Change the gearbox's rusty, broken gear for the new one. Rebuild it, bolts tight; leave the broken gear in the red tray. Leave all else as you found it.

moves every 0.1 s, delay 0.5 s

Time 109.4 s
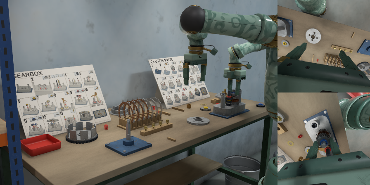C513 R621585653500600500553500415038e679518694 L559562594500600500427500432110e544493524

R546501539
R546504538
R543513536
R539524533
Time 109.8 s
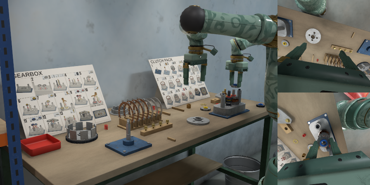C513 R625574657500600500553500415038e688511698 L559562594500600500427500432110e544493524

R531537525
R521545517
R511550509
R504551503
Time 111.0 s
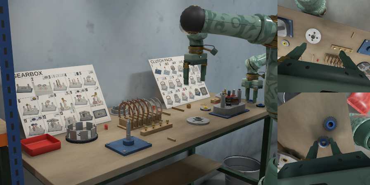C513 R655609683500600500553500415038e722527696 L560562594500600500427500432110e544493524

R501500500500500500515
hold
hold
hold
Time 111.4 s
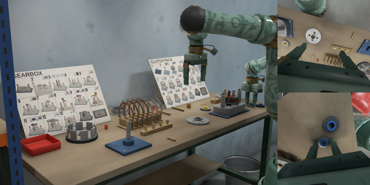C513 R655611683500600500553500415038e721528696 L560562594500600500427500432110e544493524

R500492500
R499479500
R499465500
R499453500500501500500
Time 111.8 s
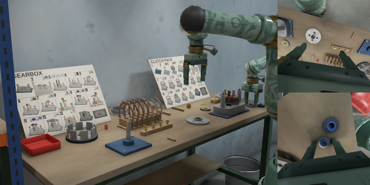C513 R656611683500600500553500415053e722528696 L560562594500600500427500432110e544493524

R497448498500505500500
R491447495500511499500
R481452489500522499500
R470460482500535499500
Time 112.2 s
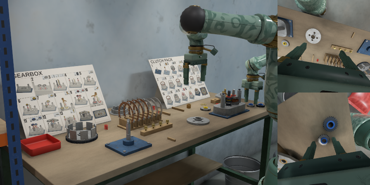C513 R655603683500600500553500415053e723524697 L560562594500600500427500432110e544493524

R461472477499545499479e453478507
R457483475499551499500e445481503
R455492473500554499500
R455497473500555500500
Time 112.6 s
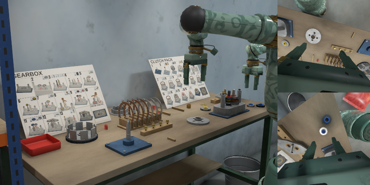C513 R651581681500600500538500407053e721515699 L560562594500600500427500432110e544493524

R455498473500556500500
R455499473500555500500
R460499476500549500500
R469499481500538501500
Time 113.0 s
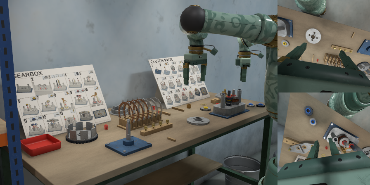C513 R634573670501600500467500406032e699507700 L560562594500600500427500432110e544493524

R481499488500525501500
R492500495
R498500499
hold
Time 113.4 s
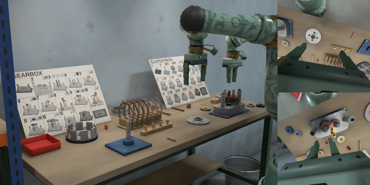C513 R614572659501600500407501463032e676501694 L559562594500600500427500432110e544493524

hold
R501510500500501500500
R501521500
R500529500
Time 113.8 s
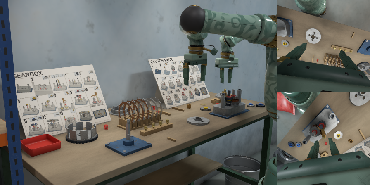C513 R610573656500600500403500477032e671500691 L560562594500600500427500432110e544493524

R500530500
R501525500
R501517500
R501508499
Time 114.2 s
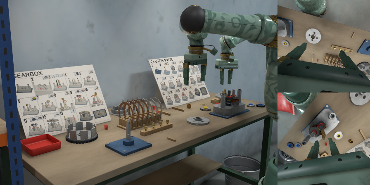C513 R610577656500600500402500478032e671502691 L560562594500600500427500432110e544493524

hold
hold
R500499500500500500468
hold
